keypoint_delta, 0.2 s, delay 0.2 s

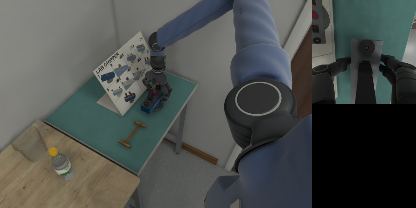R 14 1016 938, 1 100 0, 87 0 -50, 70, tips 0 -47 177, 15 45 178, -15 46 178. Base. Camera 1071, 0 76 65, 100 0 0

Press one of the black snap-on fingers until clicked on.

R501515499497500502505500498t500500500i500500500m500500500 B500500500
